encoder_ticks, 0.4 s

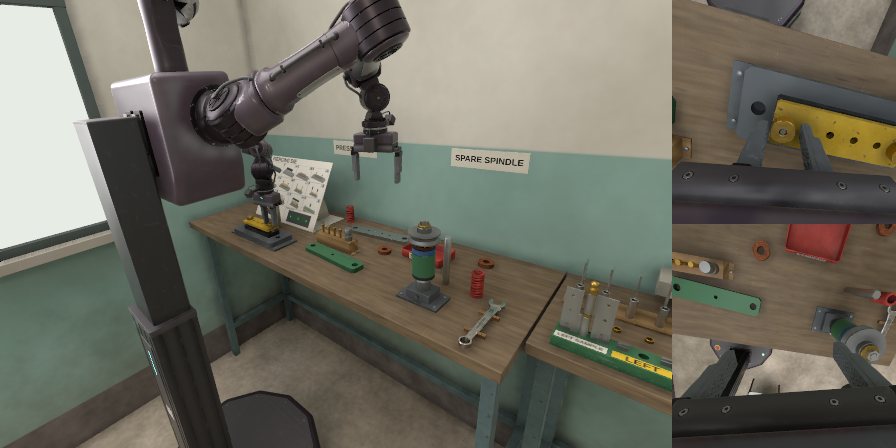R joints 136 54 -132 115 -77 22 -51, 436 -274 318, 0 0 -100, 26 -97 0, 110. L joints 67 56 -92 109 -74 -19 149, 395 233 85, 0 1 -100, -16 99 1, 35. Torso joints 870. Base. Camera -293 -857 561, 64 67 -37, 70 -71 -8
3596,2657,551,3353,1170,2300,1470,110,2811,2683,1001,3285,1208,1828,3749,35,870,0,0,2048

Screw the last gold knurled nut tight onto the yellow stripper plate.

3596,2657,551,3354,1169,2300,1470,110,2802,2689,1010,3288,1211,1827,3808,15,870,0,0,2048
